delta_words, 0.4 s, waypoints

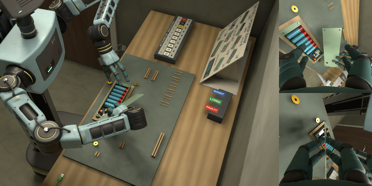R -109 1065 688, -44 71 55, -45 -70 55, 0, tips 19 -6 130, 19 6 131, -19 6 131, -19 -6 130. L -96 1020 843, 34 82 -46, 49 -57 -66, 96, tips 18 56 131, 19 -56 131, -19 -56 131, -19 56 131. Base. Camera 1199, 0 80 60, 100 0 0

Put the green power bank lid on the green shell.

R left 12 away 10 tipaway 4 cw 2 tipleft 3t500519489i500471481m500472482r500528482 L left 5 down 9 near 24 ccw 1 tipleft 1 close 1t500500501i500500500m500501500r500500500 B500500500
